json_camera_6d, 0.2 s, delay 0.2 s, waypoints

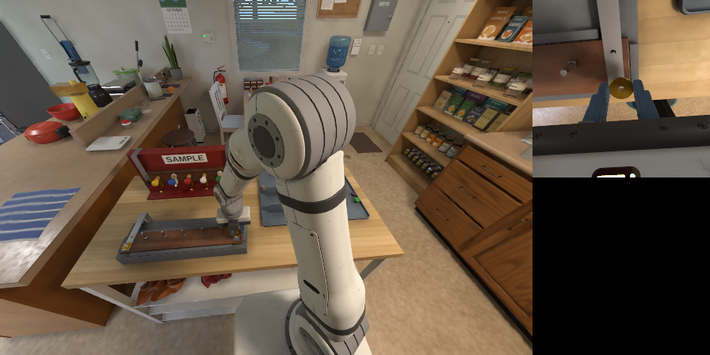R -111 205 681, 0 73 68, 100 -7 7, 31. Base. Camera 731, 0 -73 -68
{"arm": {"position": [-0.111, 0.205, 0.681], "rotation": [-0.096, -0.679, 0.728, 0.995, -0.068, 0.067], "gripper": 0.031}, "base": [0.000, 0.000, 0.000]}

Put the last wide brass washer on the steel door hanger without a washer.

{"arm": {"position": [-0.120, 0.207, 0.680], "rotation": [-0.104, -0.678, 0.727, 0.995, -0.069, 0.078], "gripper": 0.025}, "base": [0.001, 0.000, 0.000]}
